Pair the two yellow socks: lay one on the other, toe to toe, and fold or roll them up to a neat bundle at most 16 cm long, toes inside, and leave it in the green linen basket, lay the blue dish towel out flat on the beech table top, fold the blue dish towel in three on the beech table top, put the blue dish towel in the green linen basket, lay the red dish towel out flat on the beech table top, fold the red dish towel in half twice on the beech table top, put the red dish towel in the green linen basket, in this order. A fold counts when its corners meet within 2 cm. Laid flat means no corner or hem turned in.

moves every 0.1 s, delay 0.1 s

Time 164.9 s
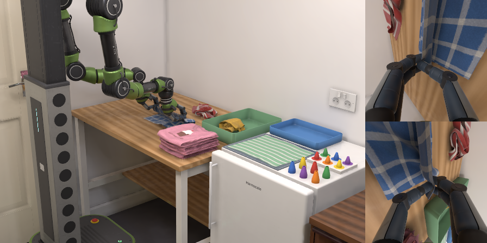C519 R496728908556570545554429545000t500504641i512511646m488512646e420661825 L458728956556570545445571456000t500491639i512489648m488489647e357661908

R499501498500501500500
hold
hold
hold
R495478496502501498500 L495477498502500498500
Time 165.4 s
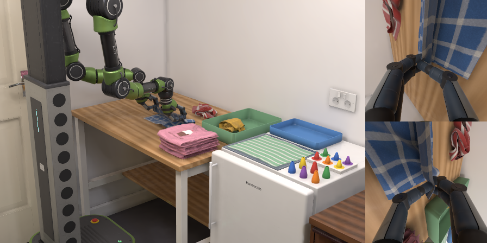C519 R496728908556570545554429545000t500504641i512511646m488512646e420661825 L458728956556570544445571456000t500491639i512489648m488489647e357661908

R490455493504501495500 L492453496504500495500
R487437490506501493500 L489434493506500493500
R484430488506502493500 L487427492506500492500
R485429488506502493500 L487426492506500493500
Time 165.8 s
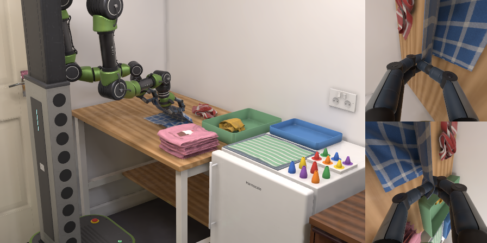C519 R493712906560565547550424541000t500504641i512511646m488512646e415662819 L455711954560565547449576460000t500491639i512489648m488489647e350662905

R486431489506502493500 L488427493506500493500
R488436490505501494500 L489431493505500494500
R489440491504501495500 L490435494504499495500
R489442491503501496500 L490437493503499496500
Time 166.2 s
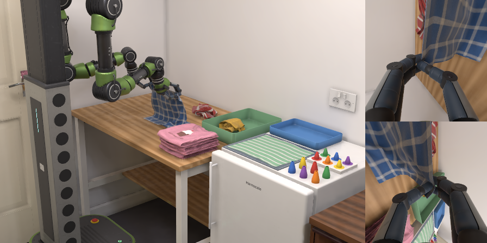C519 R489690903564558550546419536000t500504641i512511646m488512646e411662813 L452689952564558550454582464000t500491639i512489648m488489647e345662903

R490445492503501496500 L491440494503499497500
R494454495 L494450497502500497500
R501468500 L500465502
R512495508500500500500 L511493510500500500500
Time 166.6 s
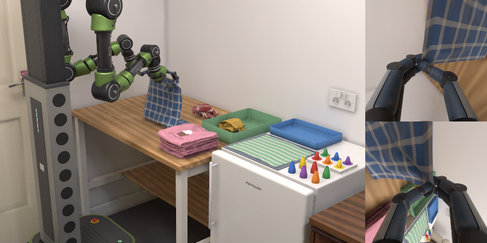C519 R487675902566555551543416534000t500504641i512511646m488512646e411662814 L451672951566555551457584466000t500491639i512489648m488489647e347662904

R521520516499500502500 L520519517499499502500
R528538521498500503500 L527538522498499503500
R531545523497501503500 L529547524497499503500
R532548523497501503500 L529550525497500503500
